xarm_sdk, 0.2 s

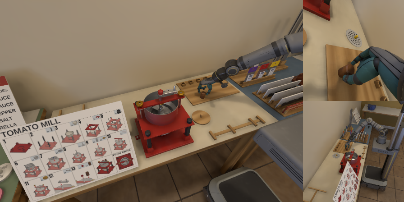R 543 164 828, 0 0 -100, 70 71 -1, 20, tips 13 16 105, 13 61 106, 5 36 62. Base. Camera -19 644 1409, 71 -18 -68, -30 -95 -6
arm.set_servo_cartesian([542.8, 164.4, 828.0, -179.7, 0.0, 135.2])
arm.set_gripper_position(214)
arm.move_thumb(13.1, 16.0, 104.5)
arm.move_index(13.0, 61.3, 105.7)
arm.move_middle(5.3, 36.4, 61.9)
base.move(0.0, 0.0, 0.0)

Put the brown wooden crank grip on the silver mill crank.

arm.set_servo_cartesian([542.7, 164.8, 826.1, -179.7, 0.1, 135.3])
arm.set_gripper_position(148)
arm.move_thumb(13.1, 20.0, 104.5)
arm.move_index(13.0, 55.3, 105.7)
arm.move_middle(5.3, 36.6, 61.9)
